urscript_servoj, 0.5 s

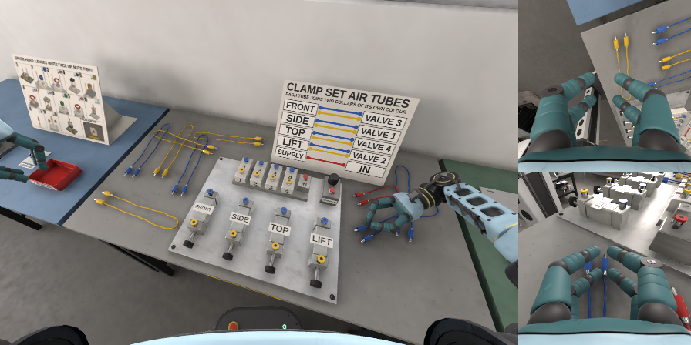R joints 35 58 -54 53 -49 101 143, 379 -344 44, -27 87 -42, 96 30 0, 8, tips 19 -13 130, 19 11 129, -19 11 129, -19 -11 129. L joints 100 76 -93 67 -84 102 -43, 441 546 235, -8 -12 -99, 83 -56 0, 25, tips 19 20 131, 19 -20 131, -19 -20 131, -19 20 131. Torso joints 755. Base. Head -1 52. Camera 128 -1 609, 62 -1 -79, -1 -100 0
servoj([0.6038, 1.0149, -0.9393, 0.9241, -0.8496, 1.7705, 2.5041]) # right
rq_move(237) # right
set_thumb([0.019, -0.013, 0.130]) # right
set_index([0.019, 0.011, 0.129]) # right
set_middle([-0.019, 0.011, 0.129]) # right
set_ring([-0.019, -0.011, 0.129]) # right
servoj([1.7370, 1.3260, -1.6183, 1.1628, -1.4726, 1.7840, -0.7476]) # left
rq_move(199) # left
set_thumb([0.019, 0.020, 0.131]) # left
set_index([0.019, -0.020, 0.131]) # left
set_middle([-0.019, -0.020, 0.131]) # left
set_ring([-0.019, 0.020, 0.131]) # left
set_torso([0.755])
set_base([0.000, 0.000, 0.0000])
set_head([-0.0150, 0.9046])

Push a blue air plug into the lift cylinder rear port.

servoj([0.6030, 0.9720, -0.9523, 0.8655, -0.8715, 1.7630, 2.4679]) # right
rq_move(216) # right
set_thumb([0.019, -0.016, 0.131]) # right
set_index([0.019, 0.016, 0.131]) # right
set_middle([-0.019, 0.016, 0.131]) # right
set_ring([-0.019, -0.016, 0.131]) # right
set_index([0.019, -0.020, 0.132]) # left
set_middle([-0.019, -0.020, 0.132]) # left
set_ring([-0.019, 0.021, 0.132]) # left
